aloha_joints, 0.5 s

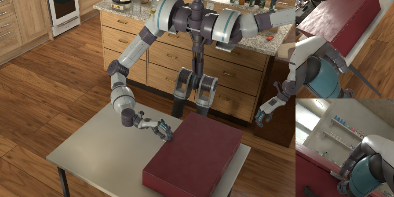R joints 41 31 -55 93 132 -44 -92, 546 113 115, -1 78 -62, -1 62 78, 14, tips 22 41 153, 29 74 154, 6 76 154. L joints 58 126 -113 131 6 11 45, 123 524 115, 0 0 -100, -87 50 0, 40, tips 21 -28 153, 30 -89 154, 6 -89 154. Torso joints 551. Base. Camera 1711 693 1360, -68 -42 -60, -53 85 1
[1.012, 2.197, -1.979, 2.280, 0.101, 0.195, 0.788, 0.34, 0.021, -0.028, 0.153, 0.030, -0.089, 0.154, 0.006, -0.089, 0.154, 0.717, 0.543, -0.957, 1.619, 2.307, -0.773, -1.598, 0.11, 0.022, 0.041, 0.153, 0.029, 0.074, 0.154, 0.006, 0.076, 0.154, 0.551, 0.000, 0.000, 0.000]

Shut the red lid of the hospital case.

[1.011, 2.196, -1.977, 2.279, 0.101, 0.197, 0.789, 0.34, 0.021, -0.027, 0.153, 0.030, -0.089, 0.154, 0.006, -0.089, 0.154, 0.718, 0.538, -0.961, 1.608, 2.301, -0.775, -1.596, 0.00, 0.022, 0.045, 0.152, 0.029, 0.073, 0.154, 0.006, 0.074, 0.153, 0.551, 0.000, 0.000, 0.000]
